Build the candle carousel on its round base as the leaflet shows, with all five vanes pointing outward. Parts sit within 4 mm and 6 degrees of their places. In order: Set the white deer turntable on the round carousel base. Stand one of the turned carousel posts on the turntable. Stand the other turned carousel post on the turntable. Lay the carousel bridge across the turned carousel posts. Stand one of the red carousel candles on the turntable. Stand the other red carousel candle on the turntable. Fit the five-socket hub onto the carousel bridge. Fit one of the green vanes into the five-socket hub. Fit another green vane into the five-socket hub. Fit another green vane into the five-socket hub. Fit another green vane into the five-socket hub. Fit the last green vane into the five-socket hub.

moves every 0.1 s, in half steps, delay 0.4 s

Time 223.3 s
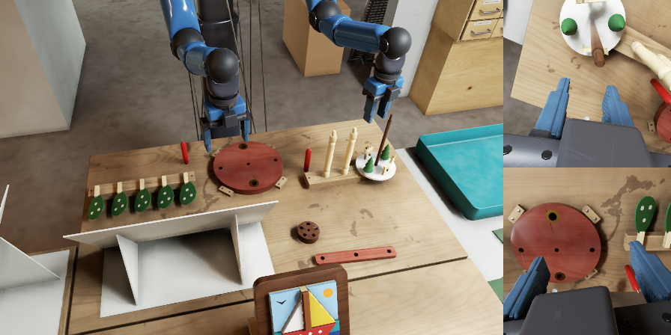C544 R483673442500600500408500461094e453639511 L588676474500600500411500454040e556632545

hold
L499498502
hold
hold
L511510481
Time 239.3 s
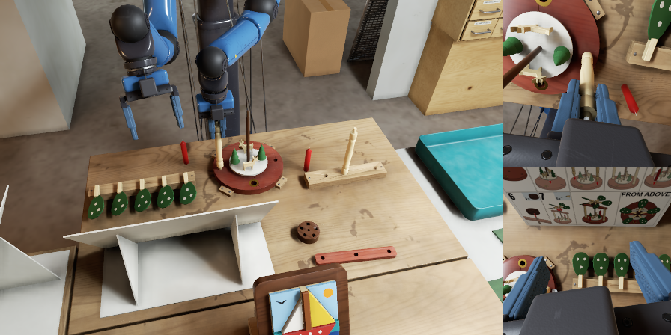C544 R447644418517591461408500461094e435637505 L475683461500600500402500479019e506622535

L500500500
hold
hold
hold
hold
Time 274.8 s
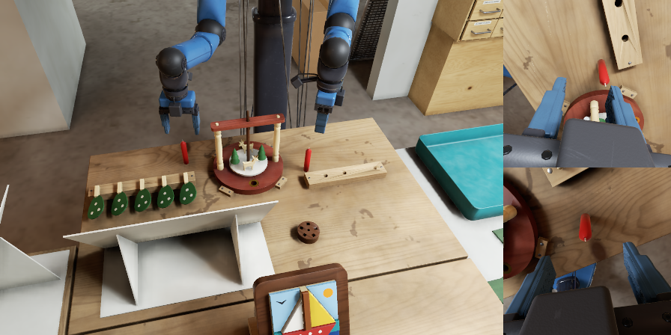C544 R447691476500600500400500505080e465649552 L555682471498600501458500409048e571643546

L516504498500514498500
hold
hold
hold
hold
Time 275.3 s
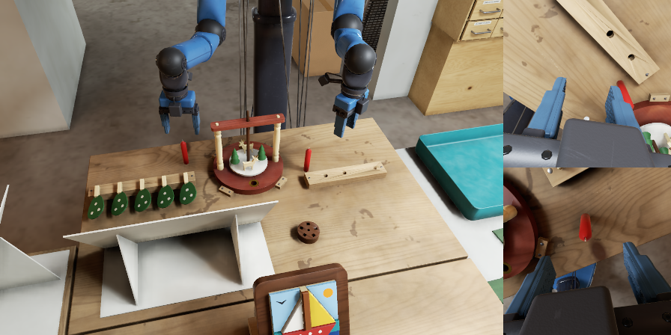C544 R447691476500600500400500504080e465649552 L568685470500600501429500429048e575643547

R500506498
R500516496
R500528492
R500536490
R500536490
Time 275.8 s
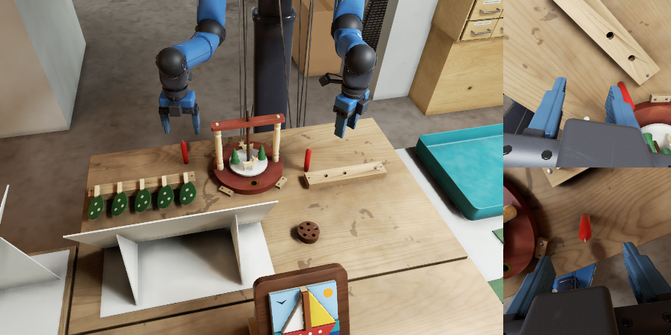C544 R447691476500600500400500504080e465649552 L568685470500600500429500430048e575643547

R500534490
R500530492
R500524494
R500514496
hold
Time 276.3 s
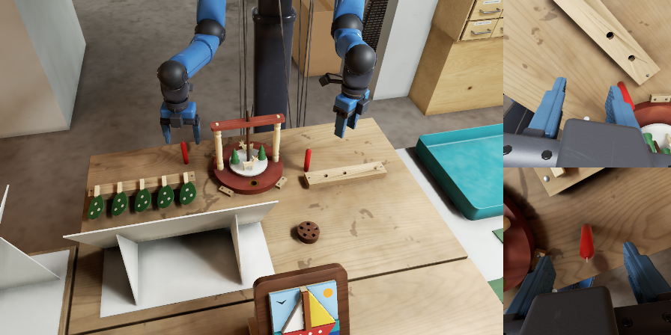C544 R447701473500600500400500504080e465649551 L568685470500600500429500429048e575643547

hold
hold
R500498502500502500460
R500498500500502500460
R500500500500500500460
R500500500500500500460
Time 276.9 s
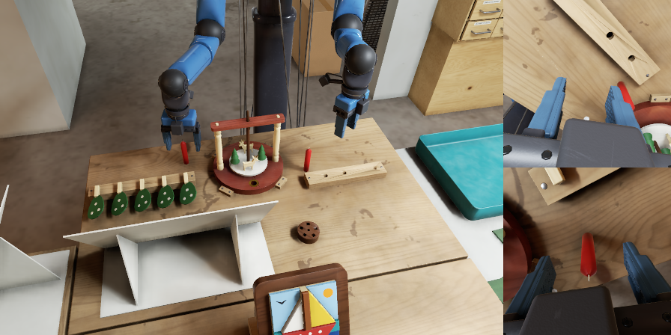C544 R447704472500600500400500504080e465648550 L568685470500600500429500429048e575643547

R500500502500500500460
R500500500500500500460
R500500500500500500460
R500498500
hold
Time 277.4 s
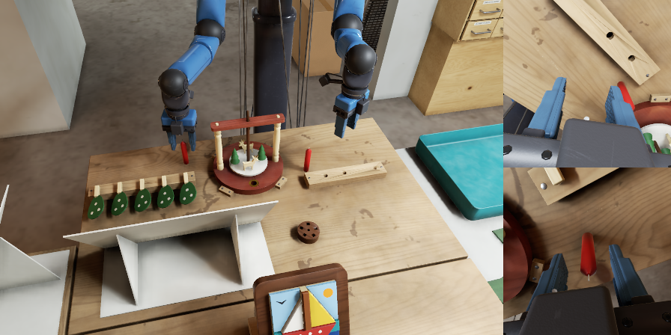C544 R447704472500600500400500505040e465648550 L568685470500600500429500429048e575643547

hold
hold
hold
hold
hold
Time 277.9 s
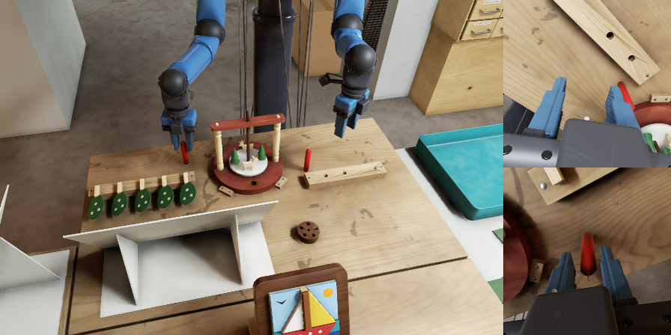C544 R447704472500600500400500505025e465648550 L568685470500600500429500429048e575643547

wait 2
R502480502
R510460504500498500500
R536460511500494500500
R566468519502490500500
R589478528502486500500
R603486532500482500500
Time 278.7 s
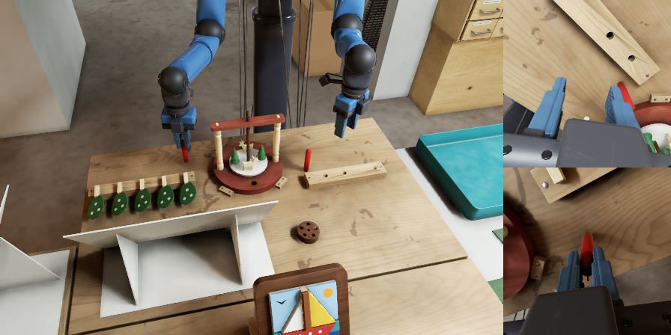C544 R448700472500600499400500505015e465648550 L568685470500600500429500429048e575643547

R607494534500482498500
R605498532500482498500
R595502528500484498500
R581506526500486498500
R558508517502490498500
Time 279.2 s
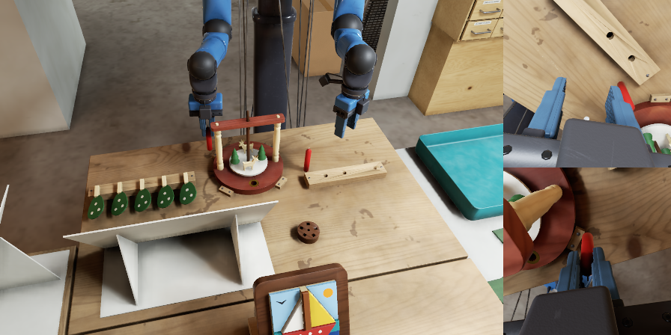C544 R472694480499600500400499491015e472651558 L568685470500600500429500429048e575643547

R538506511502494500500
R518504506
R504502502
R500500500500500498500
hold
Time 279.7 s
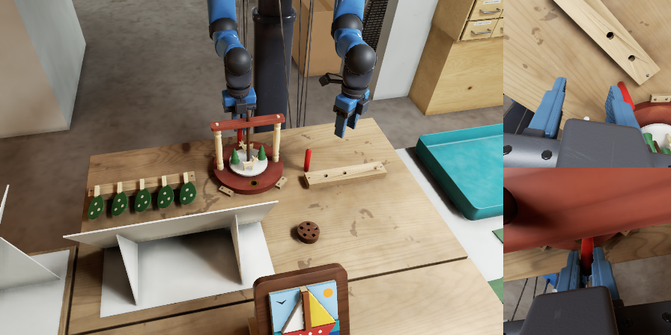C544 R491696485500600500402500480015e475652562 L568685470500600500429500429048e575643547

hold
hold
R500504500
R500508500
R500510500
R500508500
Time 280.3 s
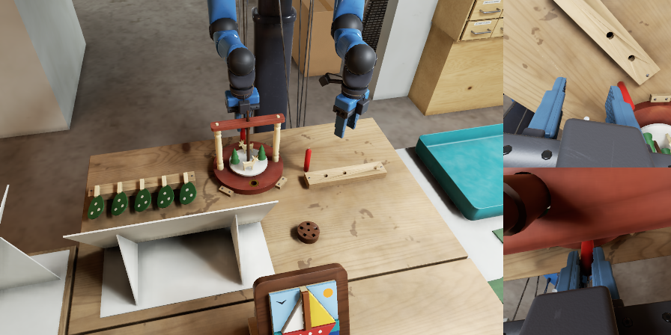C544 R492696486500600500402500479015e475652562 L568685470500600500429500429048e575643547

R500506500
R500506500
R500508502
R500508502
R500508500
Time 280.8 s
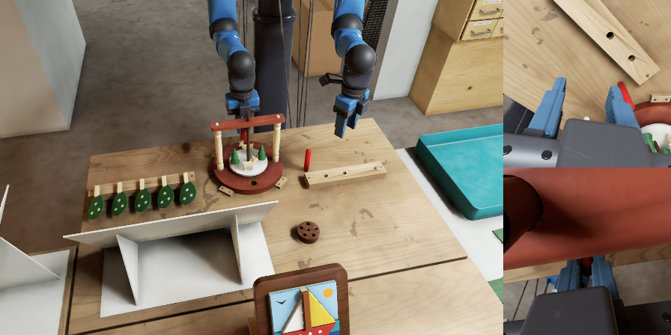C544 R492698486500600500402500479015e475652562 L568685470500600500429500429048e575643547

R500510500
R500510500
R500510500
R500510500
R500508500
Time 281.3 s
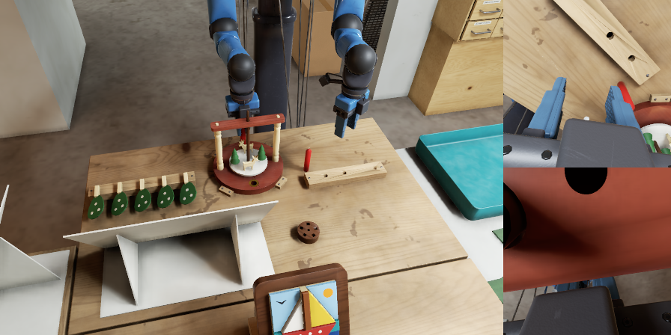C544 R492701486500600500402500479015e475652563 L568685470500600500429500429048e575643547

R500504500
hold
hold
R500504500500500500514
hold
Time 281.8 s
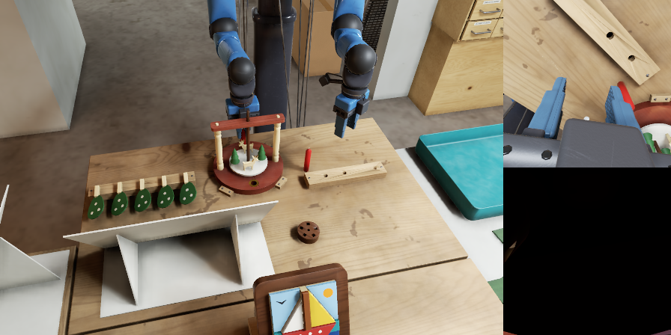C544 R492703486500600500402500479015e475652563 L568685470500600500429500429048e575643547

hold
hold
hold
R500498500
hold
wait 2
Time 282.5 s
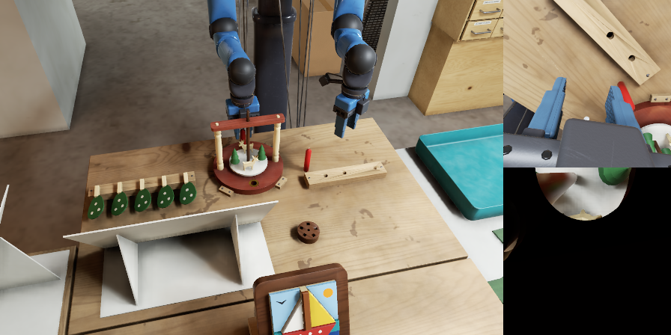C544 R492704486500600500402500479029e475652563 L568685470500600500429500429048e575643547

R500478500 L480504500500508500532
R500456502 L454510497500516500500
R498444508496500500500 L430516495500522500500
R494440518492500498500 L414518494500526500500
R485446540482500496500 L414516496498526500500
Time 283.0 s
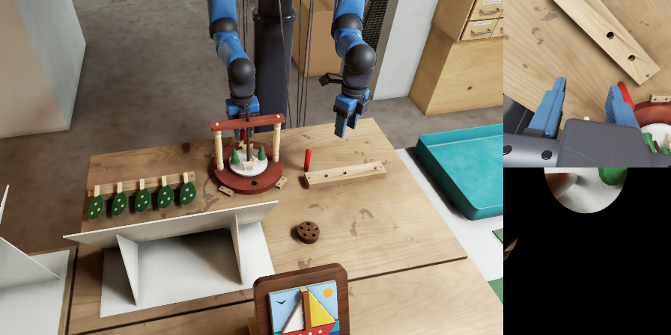C544 R493702486500600500402500479029e475652563 L566685470500600500427500431048e574643547

R479456558474500495500 L426514496498524502500
R481470554476500496500 L448512499500518502500
R487484540484500496500 L466506499500512500500
R494494520 L484502498
R498498504498500500500 L496502498
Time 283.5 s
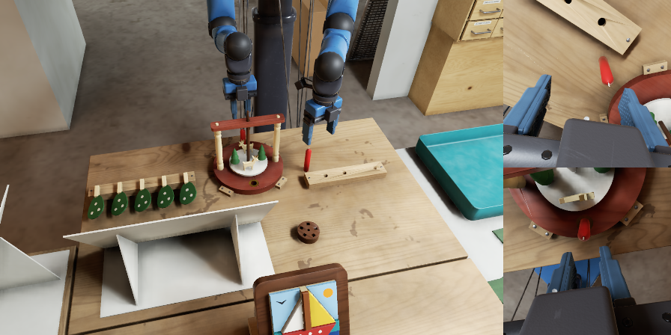C544 R490687493503599487402500479029e472653576 L545690468500600500414500450080e567641545

hold
R500502498
L500500500
L502504500
L502512496
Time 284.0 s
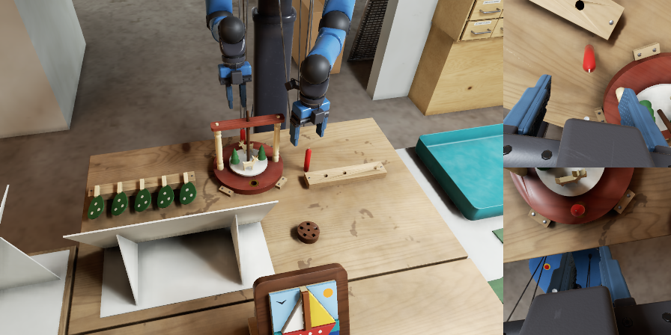C544 R488684499505598479402500479029e470653585 L541691468500600500411500454080e564640543

L504526492
L506536490
L506536490
L504532490
L504530492
